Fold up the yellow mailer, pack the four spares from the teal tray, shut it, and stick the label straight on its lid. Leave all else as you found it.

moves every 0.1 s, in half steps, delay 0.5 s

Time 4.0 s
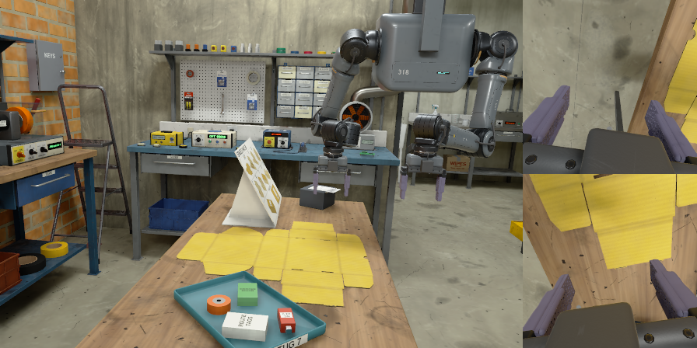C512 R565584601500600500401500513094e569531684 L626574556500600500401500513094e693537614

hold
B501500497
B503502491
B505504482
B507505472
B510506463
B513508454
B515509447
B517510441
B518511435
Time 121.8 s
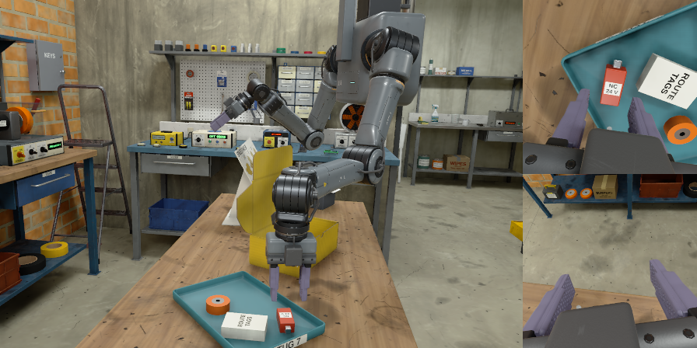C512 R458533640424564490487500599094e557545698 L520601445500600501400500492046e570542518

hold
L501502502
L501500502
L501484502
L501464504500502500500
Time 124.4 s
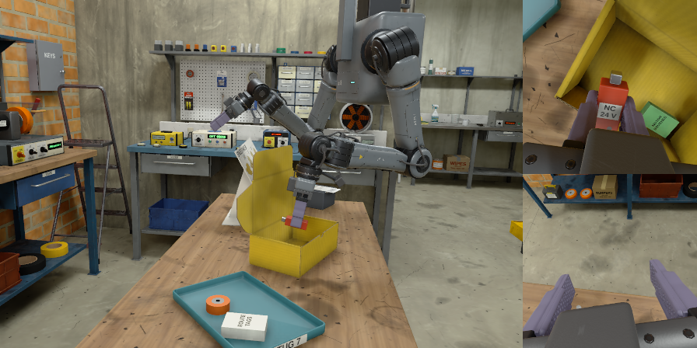C512 R458533640424564491488500599094e557544698 L530586526483598498524506597030e620546567

hold
L496520501494500489500
L494544502488500481500
L496568498489500483500
L498584501494500489500
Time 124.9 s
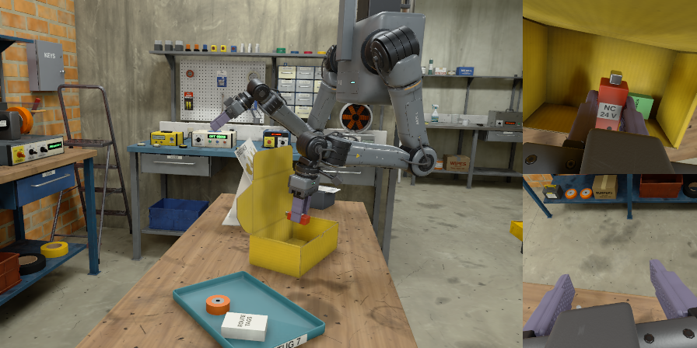C512 R458533640424564490487500599094e557545698 L533588540489599507553500585030e623545567

L501582504
L500566500
L499546498
L500532500498500501512
L500516500
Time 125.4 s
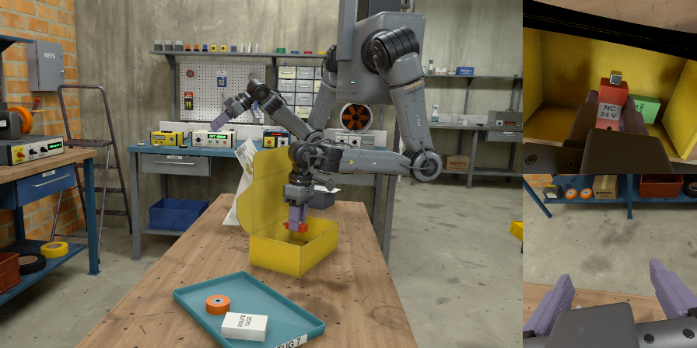C512 R458533639424564490487500599094e557545698 L532597539499600501553500585030e622547554

hold
hold
hold
hold
hold
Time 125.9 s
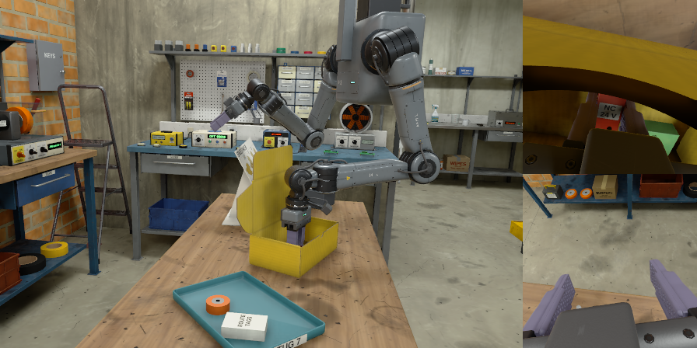C512 R458533640424564490487500599094e557545698 L532613540500600500553500585030e621548553

hold
L500478500
L500454500
L500424500
L496404495502500499534
L481414469
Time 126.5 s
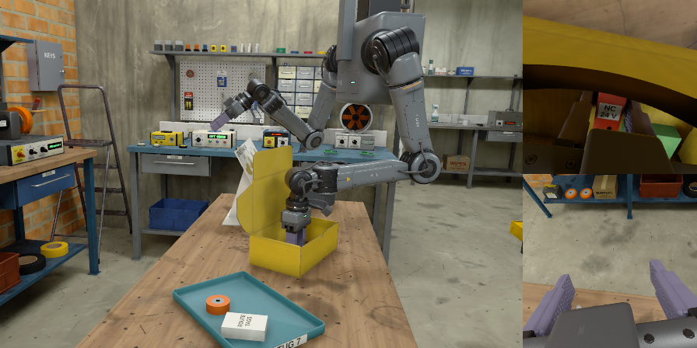C512 R458533640424564490487500599094e557545698 L532614540500600499553501585042e621547552

L463440440500502500500
L448464414
L438478398500504500500
L433482392500504500500
L434482389500504500500
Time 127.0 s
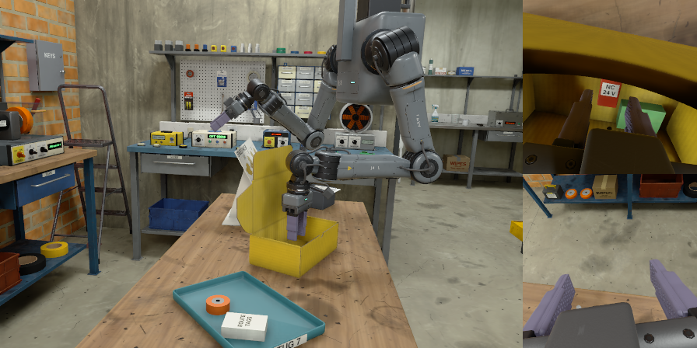C512 R459533640424564490487500599094e557545698 L532598540500600500553500585042e621547552

L435482388
L435484391497504500500
L435484391497504500500
L437486390498504501500
L436496392498504501500
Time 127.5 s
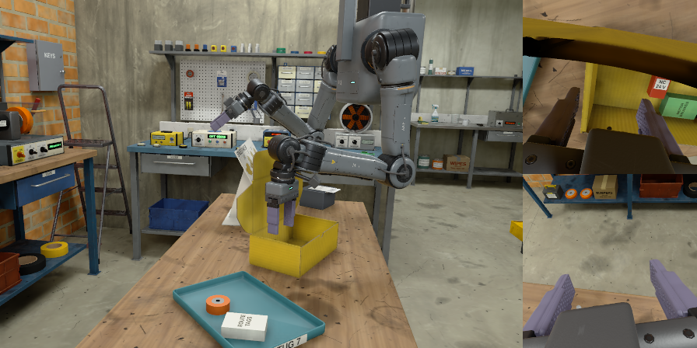C512 R458533640424564490487500599094e557545698 L518588517500600500555500583076e599552551

L440512397498504501500
L445534401498504501500
L451550409
L463546430497502500500
L476532456
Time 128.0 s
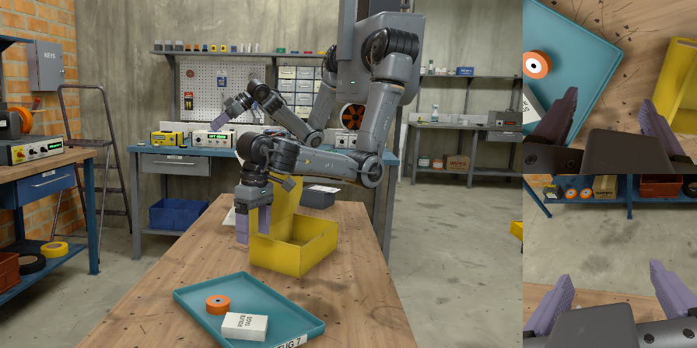C512 R458533640424564490487500599094e557545698 L500584487500600500558499581076e573548536

L488518479498502501500
hold
hold
hold
L500518500500500500495
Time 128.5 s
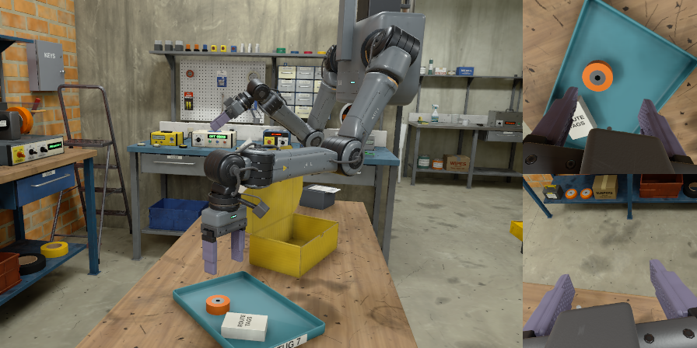C512 R458533640424564490487500599094e557545698 L485592462501600500561499580076e556536518

L500536500
L503548500
L503554500
L503554500
L500546500
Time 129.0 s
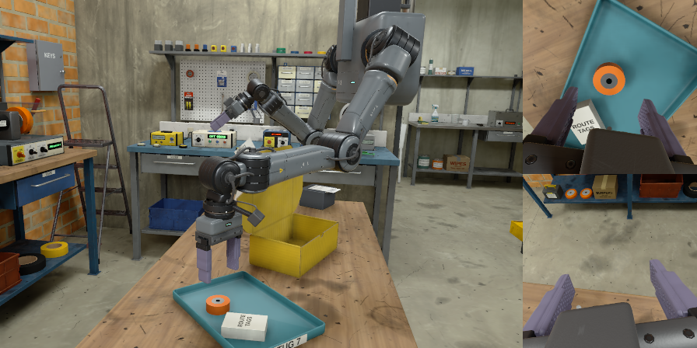C512 R458533640424564490487500599094e557545698 L484594459500600500561500579076e554534516

L500538500
L500530500498500501472
L500518500
hold
hold
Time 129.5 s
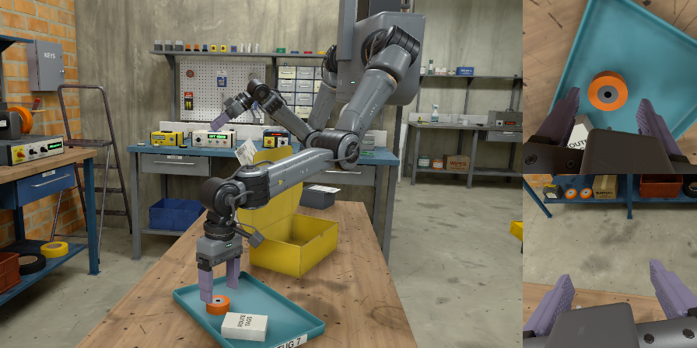C512 R459533640424564490487500599094e557545698 L484607459500600500561500579071e553532515

L500500500
L500484500
L501464502
L506444511
L513436526
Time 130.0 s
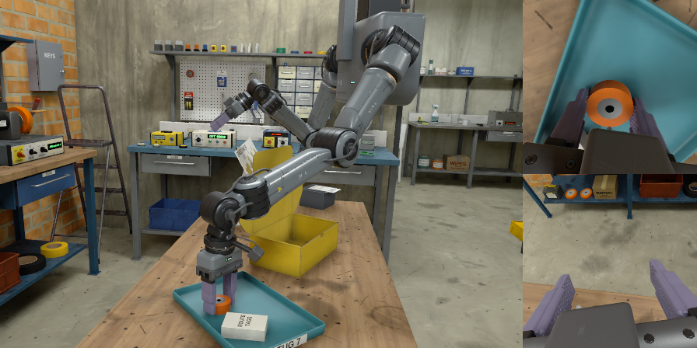C512 R458533640424564490487500599094e557545698 L484613459500600500561500579051e552531513

L532444554503498500500
L550456583504496502500
L559462598502496503500
L560464600502496503500
L559462598504496502500e568534574
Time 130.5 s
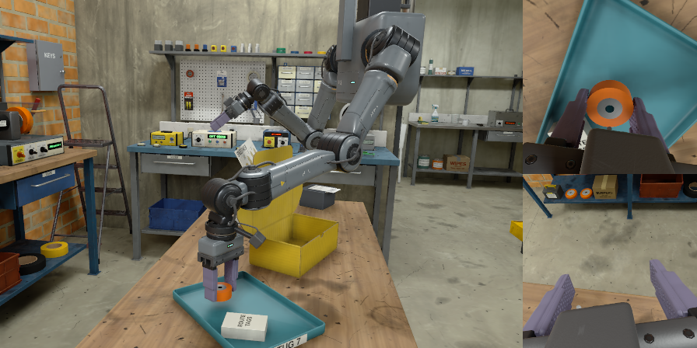C512 R458533640424564490487500599094e557545698 L485604461500600499561501579051e555534516

L558464600504498502500e570526570
L558468600504498502500e573518567
L559474601505496503500e575510566
L560482603e579506565
L562492602502498503500e586500565
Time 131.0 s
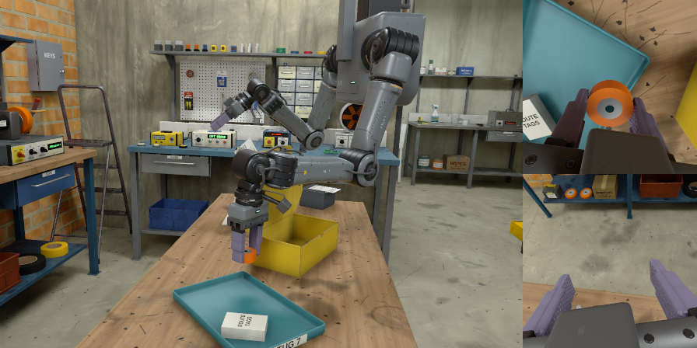C512 R459533640424564490487500599094e557545698 L499592484497600501559501581051e571547535

L562500602502496503500e592492560
L561506604505496503500e597482553
L561508604505498503500e601474545
L560510603502498503500e603468534
L560510600502496503500e605464517
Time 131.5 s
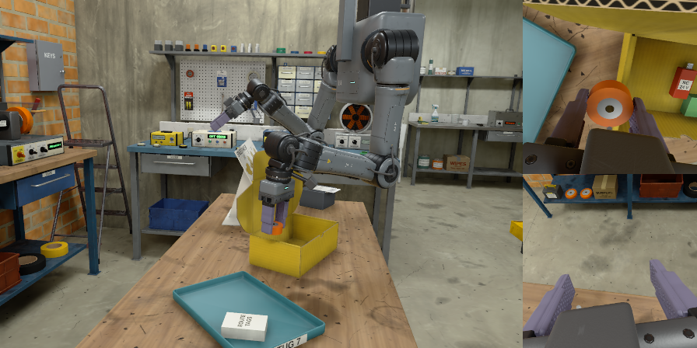C512 R458533640424564490487500599094e557545698 L514585508494600503557501582051e592552553

L557508595e599462496
L544506572504498502500e573468483
L527504547e548478483
L513502523e521490494
Le507498499
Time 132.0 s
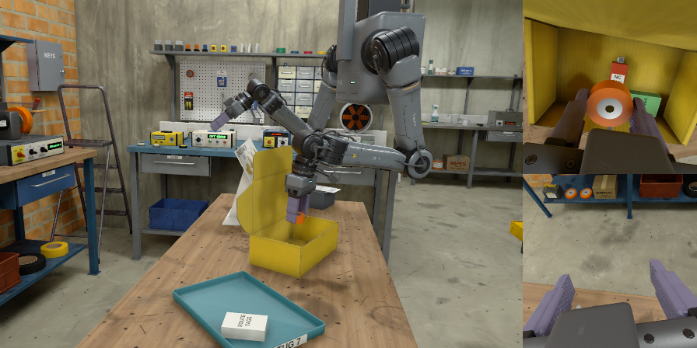C512 R458533640424564490487500599094e557545698 L532587539490599505554501584051e620546566

hold
hold
hold
hold
L499500498
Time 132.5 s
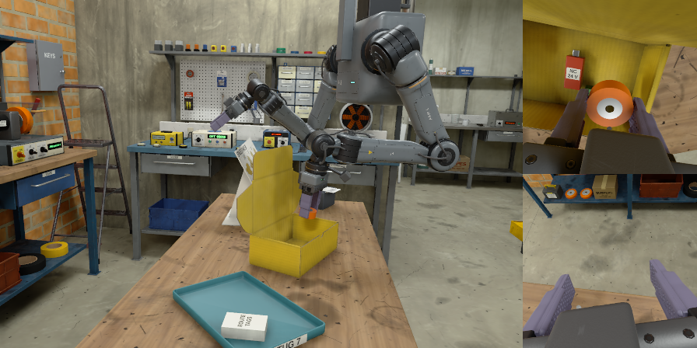C512 R459533640424564490487500599094e557545698 L541588553489599507552500585051e637539562

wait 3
L494518505495500491500
L491542507488500481500
L491568502488500484500
L497584502494500489500
L502582506
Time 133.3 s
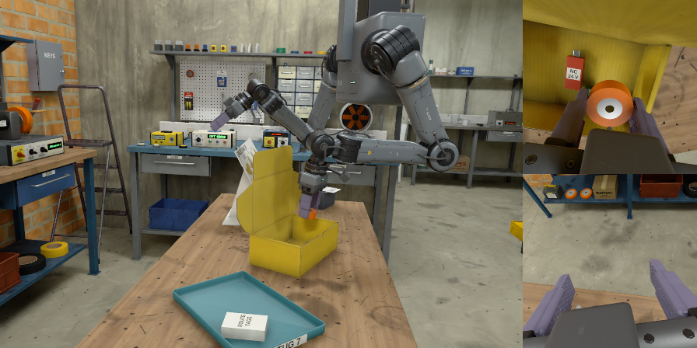C512 R458533640424564490487500599094e557545698 L541588553489599507553500585051e637539562

L500566503
L499546498
L500532497500500500513
L500516500
hold
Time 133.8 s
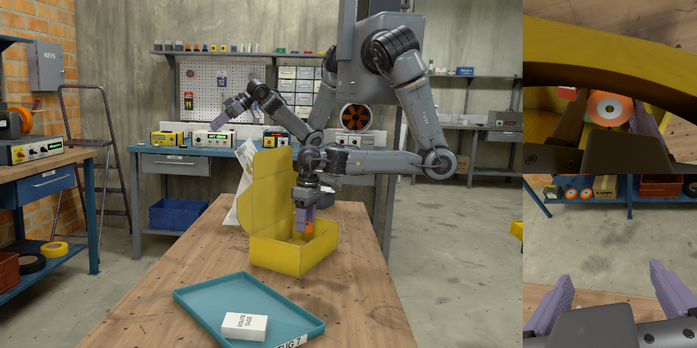C512 R458533639424564490487500599094e557545698 L540602554500600500552500585051e630544547

L500502500
hold
hold
hold
hold
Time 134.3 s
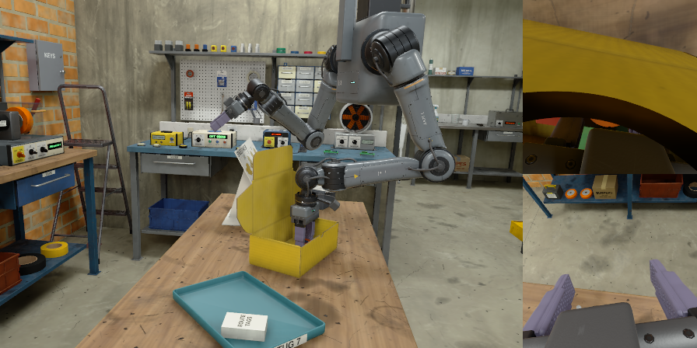C512 R459533640424564490487500599094e557545698 L540613554501600500552500585051e628545547

hold
hold
L501498502
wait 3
L500482500
L500458500
L500428500
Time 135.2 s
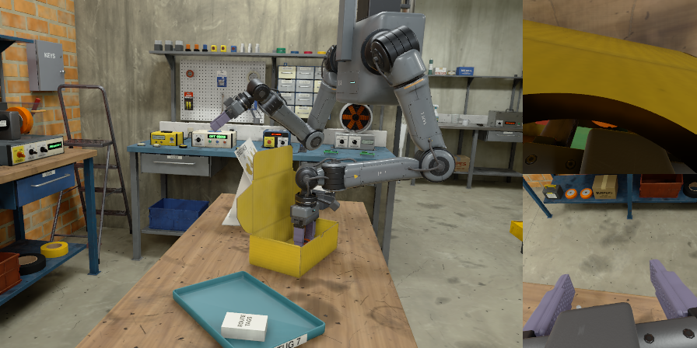C512 R458533640424564490487500599094e557545698 L540614554500600500552500585064e629545547

L498410497500500500515
L484418477500498500500
L469440453500496500500
L451464427500492500500
L440484407500488500500
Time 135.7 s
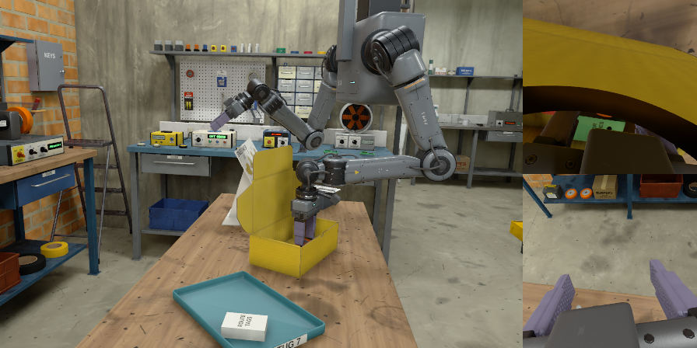C512 R458533640424564490487500599094e557545698 L540607555500600500552500585064e629544547

L434492399499488498500
L434494396497488500500
L433492395498488501500
L434492396500488500500
L434492396499488498500
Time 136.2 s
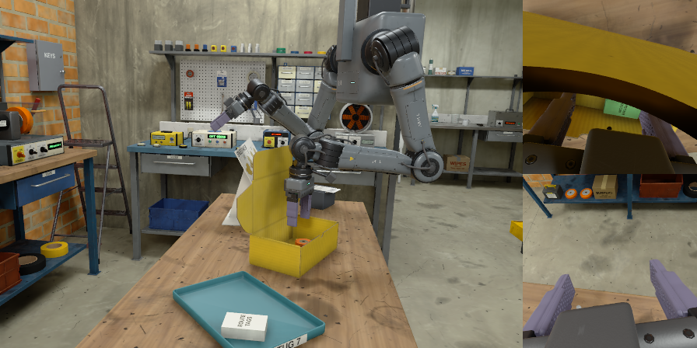C512 R459533640424564490487500599094e557545698 L532591542500600500548500587079e623547553

L433492395497488500500
L437494397498488501500
L441494396498488501500
L453498395498488501500
L465502390498488501500
